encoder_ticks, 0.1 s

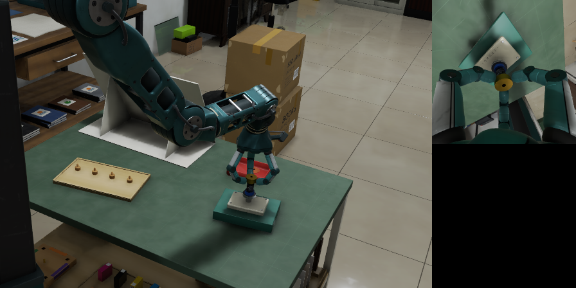R joints -7 31 60 20 -73 132, 558 74 104, -13 -18 -98, -59 -77 22, 31, tips 0 -24 135, 20 12 136, -20 12 136. Torso joints 831. Base. Camera -297 -812 871, 56 68 -47, 80 -60 7
1964,2404,2735,2273,1223,3551,31,0,-24,135,20,12,136,-20,12,136,831,0,0,2048

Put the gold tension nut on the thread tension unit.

1974,2436,2679,2352,1102,3214,31,0,-24,134,20,12,136,-21,12,136,831,0,0,2048
